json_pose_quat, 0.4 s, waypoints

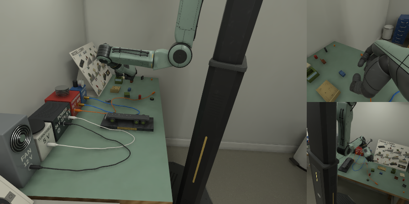R 424 -104 907, 43 -46 -78, -73 -68 -1, 12, tips 22 34 128, 23 79 131, 8 53 89, -13 49 80. Base. Camera -124 744 1263, 34 -82 -46, -90 -42 9
{"arm": {"position": [0.424, -0.104, 0.907], "rotation": [0.129, 0.863, -0.379, 0.307], "gripper": 0.012, "thumb": [0.022, 0.034, 0.128], "index": [0.023, 0.079, 0.131], "middle": [0.008, 0.053, 0.089], "ring": [-0.013, 0.049, 0.080]}, "base": [0.000, 0.000, 0.000]}

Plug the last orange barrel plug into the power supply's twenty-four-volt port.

{"arm": {"position": [0.366, -0.179, 0.877], "rotation": [0.154, 0.785, -0.557, 0.223], "gripper": 0.013, "ring": [-0.013, 0.049, 0.079]}}
